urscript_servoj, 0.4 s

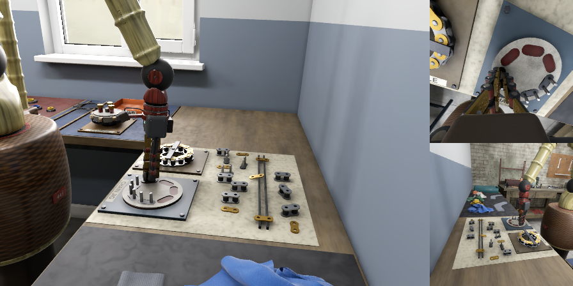R joints -7 12 37 106 -3 30 -17, 466 46 840, -8 -4 -100, 44 -90 0, 6. Torso joints 208. Base. Camera 749 -735 1261, -13 92 -37, 99 15 4
servoj([-0.1193, 0.2084, 0.6459, 1.8416, -0.0528, 0.5289, -0.2888])
rq_move(243)
set_torso([0.208])
set_base([0.000, 0.000, 0.0000])

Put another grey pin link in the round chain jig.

servoj([-0.1197, 0.2172, 0.6464, 1.8333, -0.0533, 0.5269, -0.2875])
rq_move(255)
